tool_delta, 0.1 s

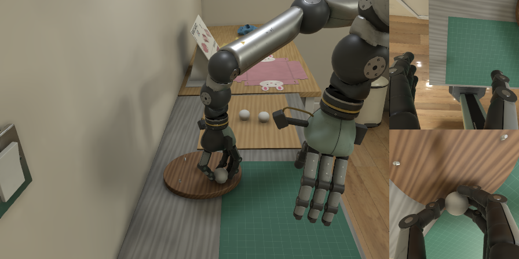R 28 568 842, 0 100 0, 85 0 53, 35, tips 0 -23 144, 23 14 144, 0 30 147, -23 21 146. L 170 392 529, -25 97 4, 11 -1 99, 126, tips 0 76 145, 23 -74 147, 0 -74 147, -23 -74 147. Base. Camera 617, -3 45 89, 100 7 0

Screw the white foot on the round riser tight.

R502500501500500559485t500513496i500502501m500483496r500493498 L500500500 B500500500
